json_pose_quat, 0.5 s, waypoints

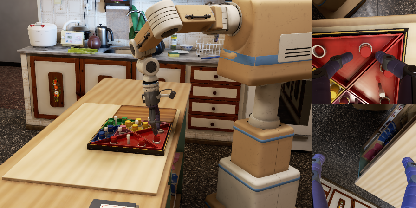R 400 -89 1172, 0 0 -100, 0 100 0, 126, tips 0 -74 146, 0 74 147. L 43 489 917, -10 -12 -99, -80 60 0, 36, tips 0 27 146, 0 -26 147. Base. Camera -1087 1093 1430, 84 -45 -31, -46 -89 3
{"right": {"position": [0.400, -0.089, 1.172], "rotation": [0.001, 0.000, -1.000, 0.001], "gripper": 0.126, "thumb": [0.000, -0.074, 0.146], "index": [0.000, 0.074, 0.147]}, "left": {"position": [0.043, 0.489, 0.917], "rotation": [0.071, 0.447, -0.891, 0.034], "gripper": 0.036, "thumb": [0.000, 0.027, 0.146], "index": [0.000, -0.026, 0.147]}, "base": [0.000, 0.000, 0.000]}

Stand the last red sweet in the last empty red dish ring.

{"left": {"position": [0.213, 0.404, 0.924], "rotation": [0.101, 0.483, -0.868, 0.058], "gripper": 0.037, "thumb": [0.000, 0.028, 0.146], "index": [0.000, -0.027, 0.146]}}
